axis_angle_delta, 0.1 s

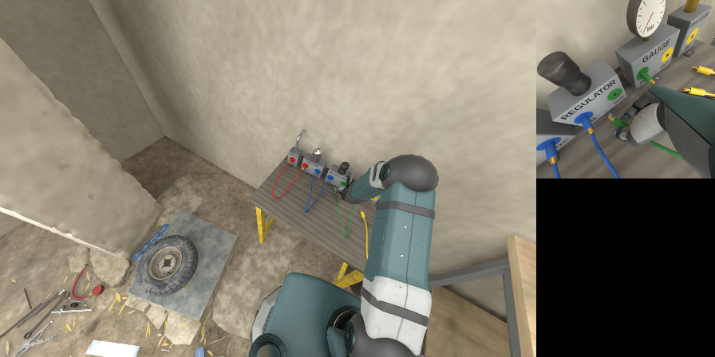R 664 125 52, 39 67 -63, 43 -74 -51, 4, tips 16 34 124, 15 61 125, 6 45 63. Base. Camera 7 207 856, 55 28 -79, 45 -89 0

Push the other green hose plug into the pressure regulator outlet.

position: 0.2 -1.0 0.0; rotation: 0.49 0.29 -0.82 15.8; gripper: 0.0; thumb: 0.2 0.8 -0.2; index: 0.1 -0.8 -0.2; middle: 0.0 0.0 0.0
base: 0.0 0.0 0.0
